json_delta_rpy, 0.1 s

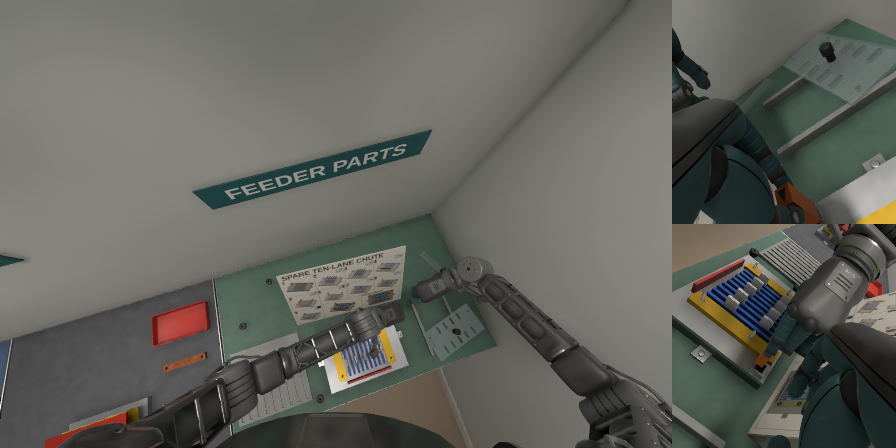R 280 -300 137, 0 0 -100, -38 92 0, 21, tips 17 21 106, 17 72 107, 6 44 74, -10 41 66. L 210 -192 85, 1 -4 -100, -31 95 -5, 5, tips 15 -32 124, 15 -60 126, 6 -45 63, -10 -42 56. Base. Head 0 69. Camera 216 0 992, 36 0 -93, 0 -100 0

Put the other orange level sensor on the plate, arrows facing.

{"left": {"position": {"x": 2.9, "y": 0.1, "z": -2.0}, "grip": 0.00}}
